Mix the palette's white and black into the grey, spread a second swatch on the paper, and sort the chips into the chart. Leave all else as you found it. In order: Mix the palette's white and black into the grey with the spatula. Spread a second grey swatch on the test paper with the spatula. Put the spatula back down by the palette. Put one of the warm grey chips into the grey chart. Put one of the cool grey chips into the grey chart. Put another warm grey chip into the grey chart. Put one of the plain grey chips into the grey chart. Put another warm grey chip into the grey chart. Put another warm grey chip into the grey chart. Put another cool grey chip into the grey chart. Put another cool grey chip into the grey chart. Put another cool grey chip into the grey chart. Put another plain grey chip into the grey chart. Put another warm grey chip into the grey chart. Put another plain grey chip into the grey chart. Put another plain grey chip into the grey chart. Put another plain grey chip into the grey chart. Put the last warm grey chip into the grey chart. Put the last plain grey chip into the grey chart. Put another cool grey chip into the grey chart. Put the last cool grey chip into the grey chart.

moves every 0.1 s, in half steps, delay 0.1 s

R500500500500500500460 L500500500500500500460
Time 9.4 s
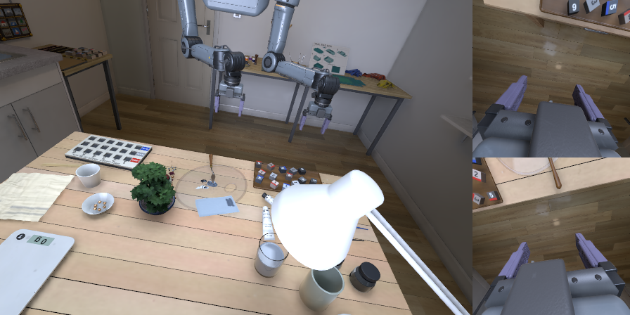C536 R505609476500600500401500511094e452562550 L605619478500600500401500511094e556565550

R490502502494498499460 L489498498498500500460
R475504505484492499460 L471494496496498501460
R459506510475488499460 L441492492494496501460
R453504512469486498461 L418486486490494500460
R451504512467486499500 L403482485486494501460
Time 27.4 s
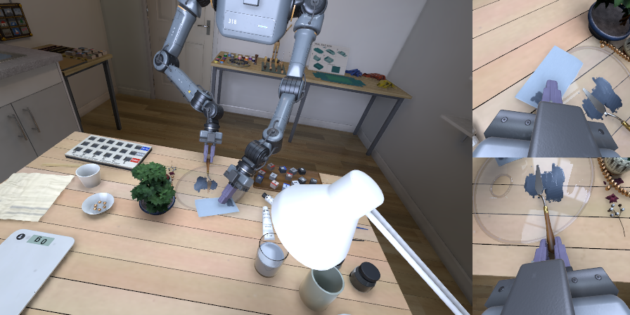C536 R486651438499586448401493490016e425578527 L506651382452577459435500576000e568574480

R438500515501500498500e458486526
R472502523501500496500
R511504528501502496500
R549502523
R571500512
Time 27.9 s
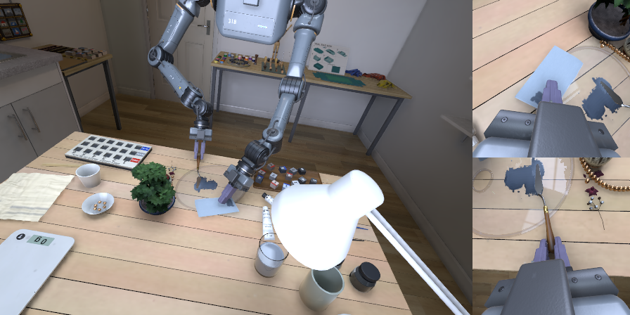C536 R478652443501586449401495491016e417576533 L506651382452577458435501576000e568574480

R575500500
R565500488
R533500479502498501500
R495500476
R456498480501500504500
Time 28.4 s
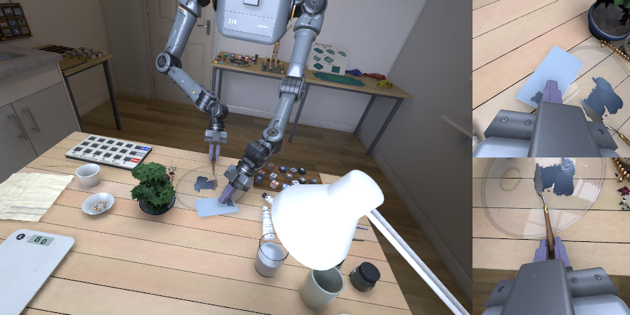C536 R493652440500587450401494490016e428579527 L506651382452577458435501576000e568574480

R434498489
R425500500501500502500e458486519
R431502513
R461502522501500498500
R500502527501500496500
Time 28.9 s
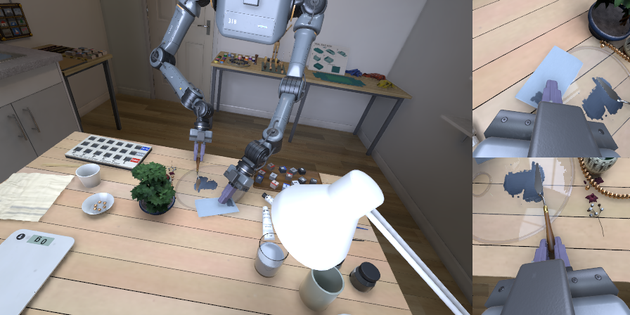C536 R476651440499587450401493490016e420577531 L506651382452577459435500576000e568574480

R539502524
R564500516
R576500504
R571500493502502499500
R545500482
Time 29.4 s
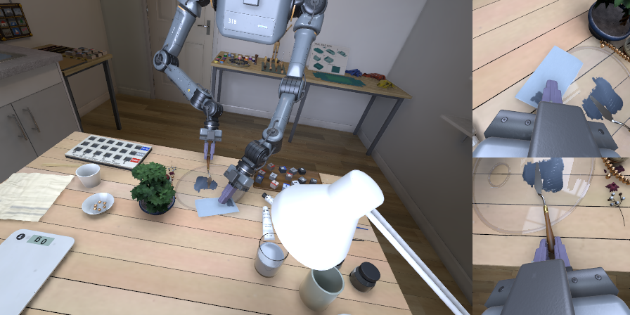C536 R490652443500587451401495490016e424579531 L506651382452577458435501576000e568574480

R509500476
R466500479501498504500
R439498485502498506500e474490504
R424498496e461488516
R427500508e458490527
